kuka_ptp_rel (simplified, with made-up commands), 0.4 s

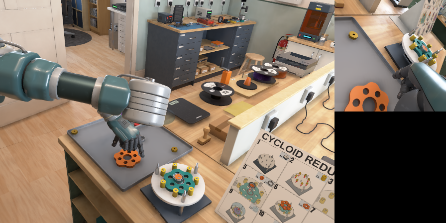R joints 83 51 -116 127 -132 101 -28, 403 -223 65, 0 0 -100, 37 -93 0, 72, tips 15 -13 123, 15 106 124, 6 44 74, -10 40 66, -22 39 59. Torso joints 774. Base. Camera -46 -775 659, 65 56 -51, 70 -70 12

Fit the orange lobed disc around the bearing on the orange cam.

PTP_REL {A1 -2.32, A2 -2.66, A3 -0.20, A4 -1.93, A5 -0.65, A6 -0.18, A7 2.37}
